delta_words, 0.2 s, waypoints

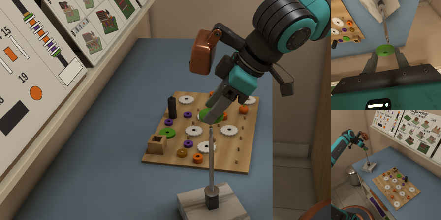R 62 446 720, -56 82 9, -16 0 -99, 49. Camera 1564, -4 52 85, 100 7 0

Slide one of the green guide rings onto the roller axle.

R left 3 down 7 near 12 tipaway 0 close 10
